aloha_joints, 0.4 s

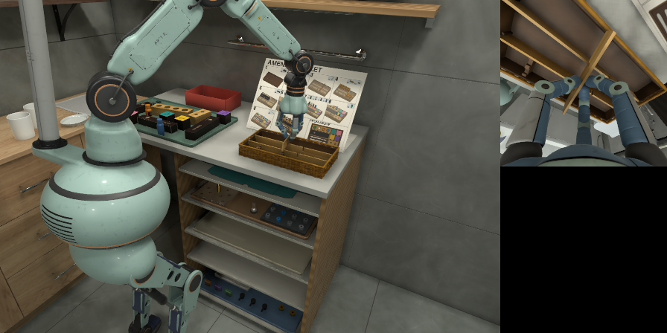R joints 40 35 91 7 49 40, 398 -348 910, -2 2 -100, 10 -99 -2, 7, tips 0 -13 146, 10 5 147, -8 6 146. Torso joints 265. Base. Camera -613 -717 1390, 77 40 -50, 47 -88 2
[0.698, 0.608, 1.588, 0.125, 0.864, 0.690, 0.05, 0.000, -0.013, 0.146, 0.010, 0.005, 0.147, -0.008, 0.006, 0.146, 0.265, 0.000, 0.000, 0.000]

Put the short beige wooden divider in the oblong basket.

[0.495, 0.468, 1.800, 0.116, 0.770, 0.573, 0.05, 0.000, -0.013, 0.147, 0.010, 0.005, 0.147, -0.008, 0.005, 0.147, 0.265, 0.000, 0.000, 0.000]
